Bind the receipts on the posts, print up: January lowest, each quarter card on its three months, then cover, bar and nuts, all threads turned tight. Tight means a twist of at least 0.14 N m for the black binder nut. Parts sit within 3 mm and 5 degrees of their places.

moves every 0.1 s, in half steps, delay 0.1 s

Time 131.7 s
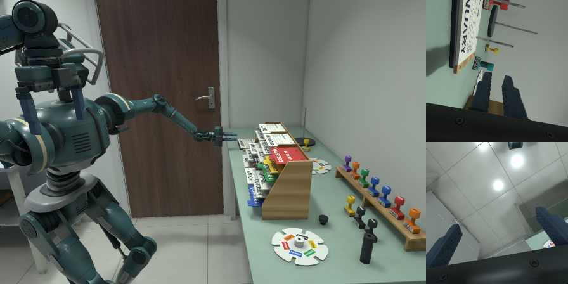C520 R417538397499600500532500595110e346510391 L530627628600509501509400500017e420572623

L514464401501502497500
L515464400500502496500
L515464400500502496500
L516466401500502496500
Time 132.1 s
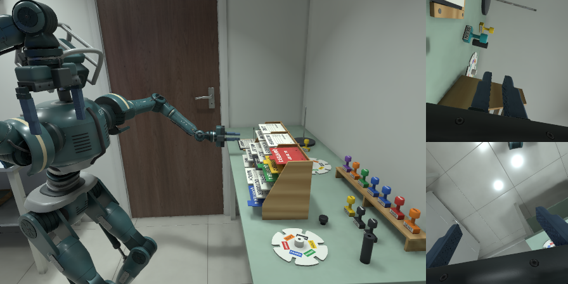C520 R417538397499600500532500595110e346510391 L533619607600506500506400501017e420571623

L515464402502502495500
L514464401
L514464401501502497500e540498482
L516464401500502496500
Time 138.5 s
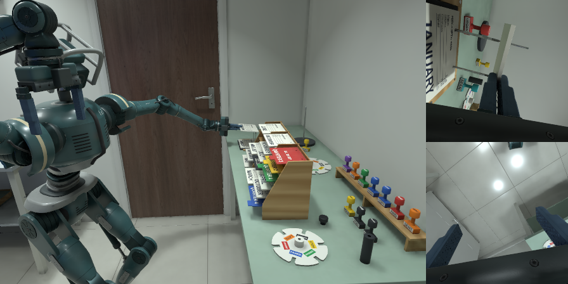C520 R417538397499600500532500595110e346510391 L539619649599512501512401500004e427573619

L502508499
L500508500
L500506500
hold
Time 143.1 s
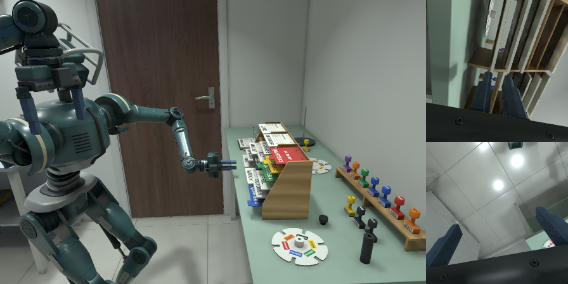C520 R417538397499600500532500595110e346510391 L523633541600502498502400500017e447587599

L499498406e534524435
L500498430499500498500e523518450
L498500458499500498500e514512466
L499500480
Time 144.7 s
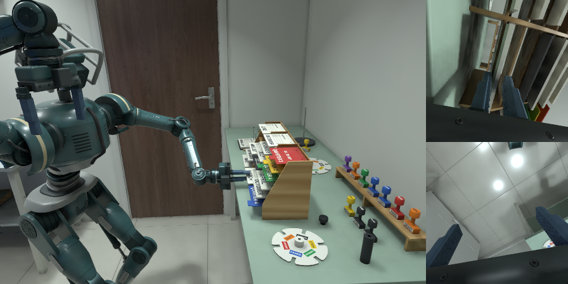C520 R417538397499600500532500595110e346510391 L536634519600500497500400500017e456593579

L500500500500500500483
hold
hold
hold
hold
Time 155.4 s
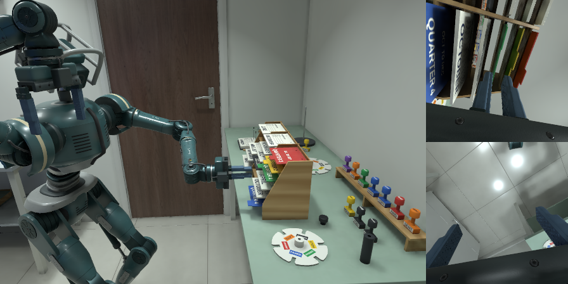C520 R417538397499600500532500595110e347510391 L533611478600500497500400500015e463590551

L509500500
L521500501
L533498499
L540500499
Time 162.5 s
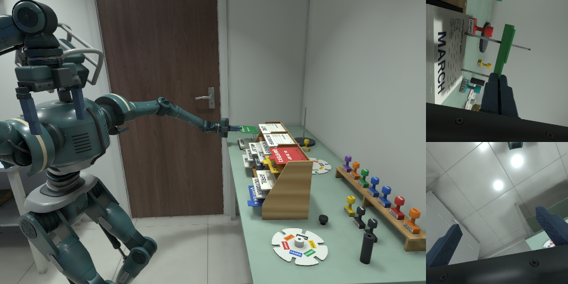C520 R417538397499600500532500595110e347510391 L539621649599512502512401500001e427575619

L500532500
L500548500
L502556499
L500550500
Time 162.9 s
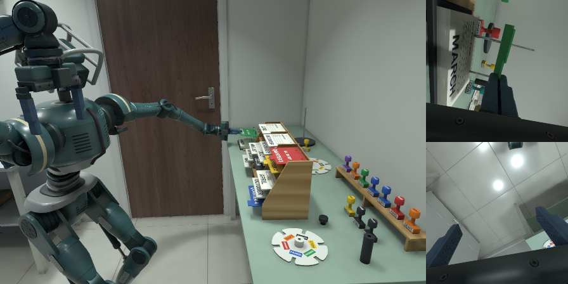C520 R417538397499600500532500595110e347510391 L539627649599512501512401500001e430579616

L500538500500500500521
L500522500
hold
L500500500
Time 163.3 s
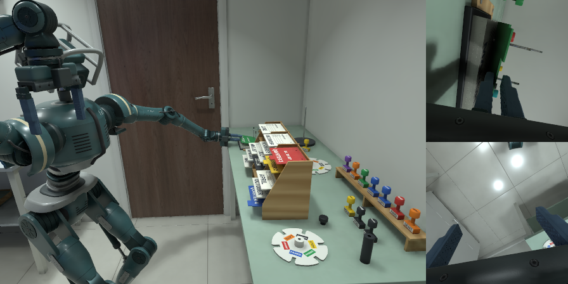C520 R417538397499600500532500595110e347510391 L539636649599512501512401500016e434586612

hold
hold
hold
L485498501
L470496498
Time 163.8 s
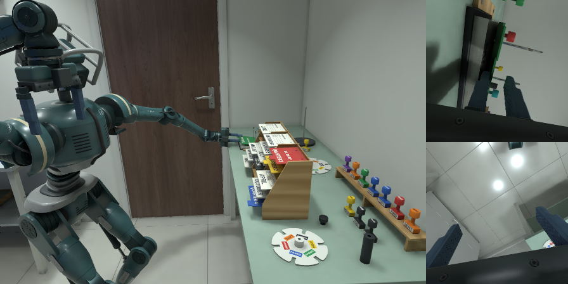C520 R417538397499600500532500595110e347510391 L539636649599512501512401500022e434586612

L453492488
L448490469500500500495
L464488440
L486488413501502497500
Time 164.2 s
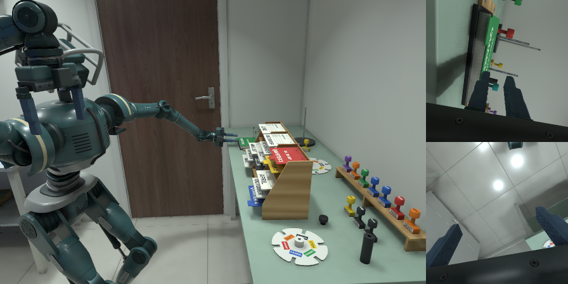C520 R417538397499600500532500595110e347510391 L529634645599512502512401500017e423576621

L500490396
L503490393501502497500
L504488390
L505490389501502497500
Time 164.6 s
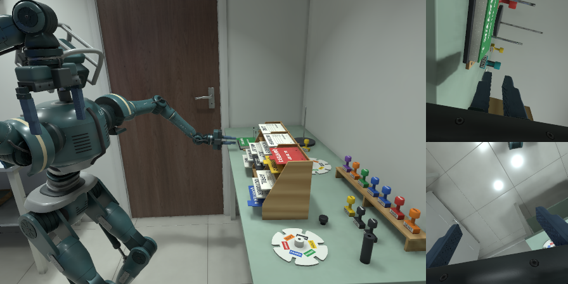C520 R417538397499600500532500595110e347510391 L528632625599511501511401500017e420573623

L504490390
L504490390499502498500
L504488390501502497500
L504488390501502497500e530514484
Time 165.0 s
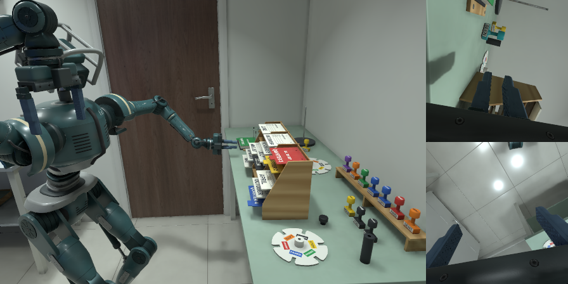C520 R417538397499600500532500595110e347510391 L528630602600509501509400500017e422574622

L504490390501502497500e538514478
L505490392500502496500e544518472
L503492393
L505490392
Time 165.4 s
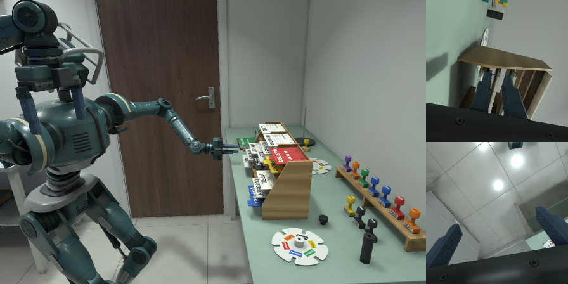C520 R417538397499600500532500595110e346510391 L528628578600507500507400500017e429577617

L504488390499500498500
L504490390
L502490391499502498500e552522448
L503488393500502496500e554518443
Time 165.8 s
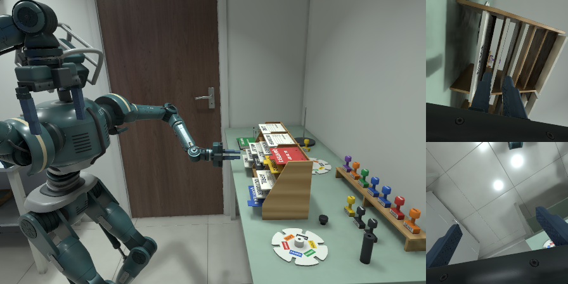C520 R417538397499600500532500595110e346510391 L528626554600506499506400500017e439583609

L503488393
L505490392
L504490390499502498500
L502490391
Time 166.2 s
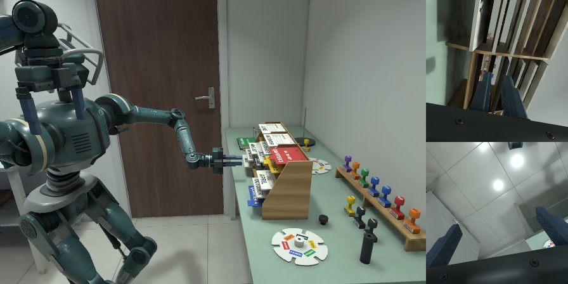C520 R417538397499600500532500595110e347510391 L529623531600504499504400500017e450588595

L503490393501500497500e539518414
L503490393501500497500e536514409
L504490390e529514408
L502490391499502498500e522514408
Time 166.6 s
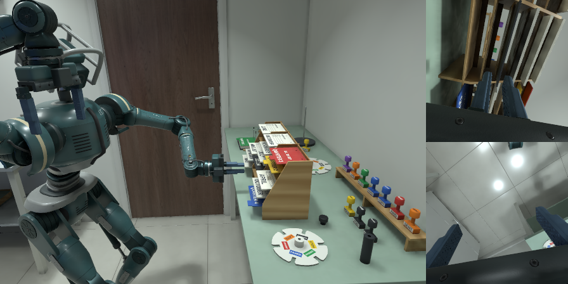C520 R417538397499600500532500595110e347510391 L529621504600502498502400500017e459593571

L502490395
L502492404501502497500
L502494427
L500496453
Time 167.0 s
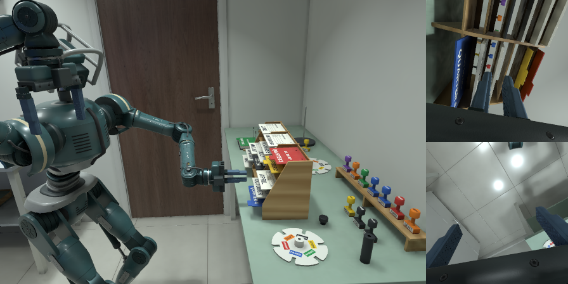C520 R417538397499600500532500595110e347510391 L529619483600500497500400500017e461596553

L501498479
hold
L500500500
hold
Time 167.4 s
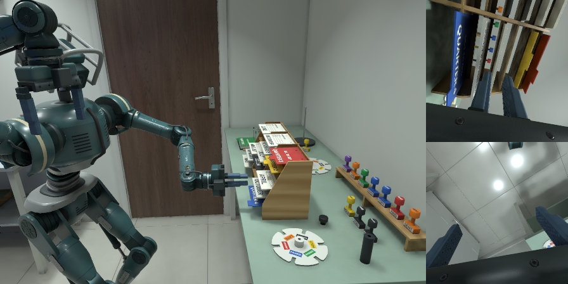C520 R417538397499600500532500595110e347510391 L529619479600500497500400500017e460596551

L502500499
L516498501
L531498500
L545498499
L551500498e503490480
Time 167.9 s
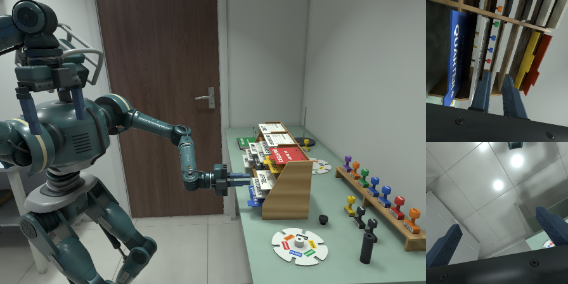C520 R417538397499600500532500595110e347510391 L532618478600500497500400500017e461596550

L547500500e503490480
L536500499e502492486
L521502501
L507500501
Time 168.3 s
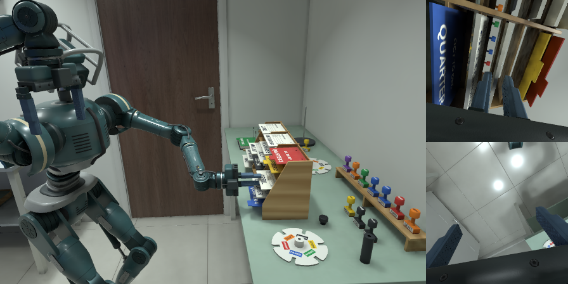C520 R417538397499600500532500595110e347510391 L543618478600500497500400500017e461594545

hold
L498500501500500500483
hold
L500500500
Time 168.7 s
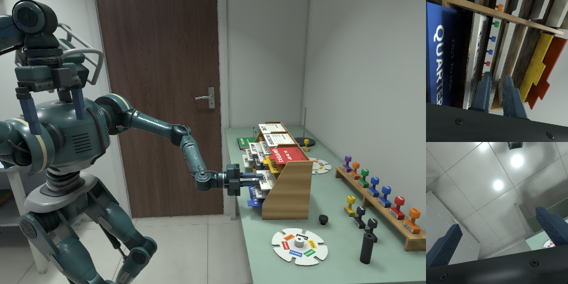C520 R417538397499600500532500595110e347510391 L543618478600500497500400500012e461594546

hold
hold
hold
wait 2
L484498499
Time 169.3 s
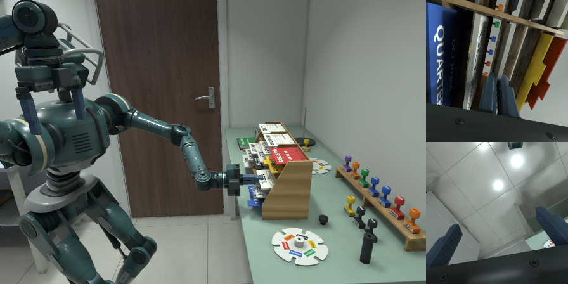C520 R417538397499600500532500595110e347510391 L543618478600500497500400500004e461594546

L466496500
L437494501
L411494503
L396494504e497508529
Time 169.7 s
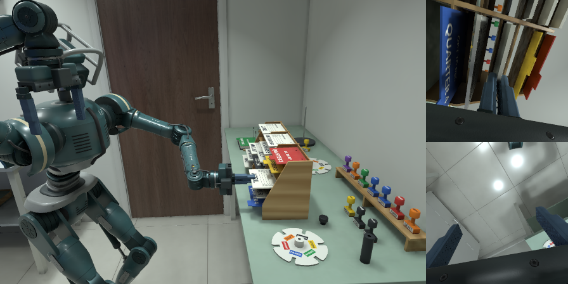C520 R417538397499600500532500595110e347510391 L533617478600501496500400500004e461594549

L397494510e498506526
L416492534e496504540
L440492563498498501500e494500562
L469490588e491488586
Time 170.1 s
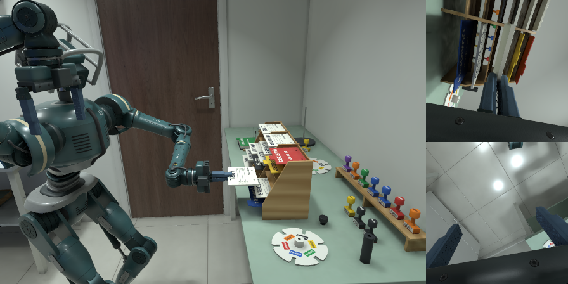C520 R417538397499600500532500595110e347510391 L512616486600501497501400500004e460596560

L489492605e485480598
L501490610501498502500
L503490611
L502488612
